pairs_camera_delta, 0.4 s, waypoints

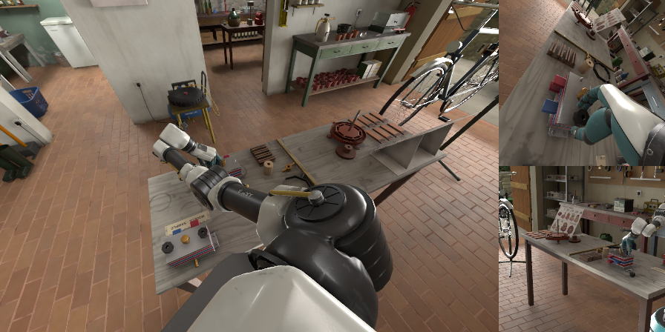R -184 -7 806, 0 67 74, 99 -9 9, 40, tips 14 19 125, 24 73 126, 6 74 125, -10 42 59, -22 40 54. Base. Head -50 49. Camera 729, 0 -66 -76

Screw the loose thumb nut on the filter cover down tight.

position x=+0 y=+3 z=-3 rotation rx=+0.5 ry=-29.8 rz=-34.2 grip=+1 thumb thumb_x=+0 thumb_y=+1 thumb_z=+0 index index_x=+0 index_y=+1 index_z=+0 middle middle_x=+0 middle_y=+0 middle_z=+0 ring ring_x=+0 ring_y=-1 ring_z=+5 little little_x=+0 little_y=+0 little_z=+4 | base forward=+0 left=+0 turn_left=+0.0 | head pan=+0.1 tilt=+0.0
